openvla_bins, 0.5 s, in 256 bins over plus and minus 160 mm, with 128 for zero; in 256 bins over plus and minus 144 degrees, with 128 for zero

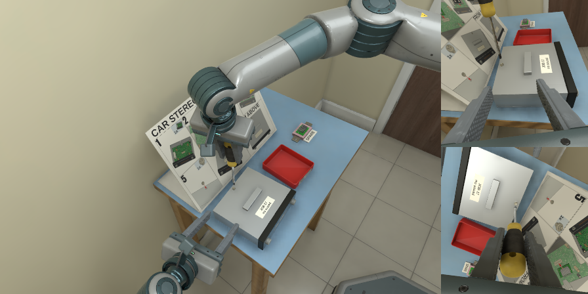R 26 20 756, 15 45 88, -92 -27 30, 32. L 0 195 767, 44 -32 84, 88 32 -34, 70. Base. Camera 815, -7 -64 -77

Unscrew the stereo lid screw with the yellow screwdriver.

126 124 130 132 163 170 45 128 128 128 128 128 128 140 128 128 128
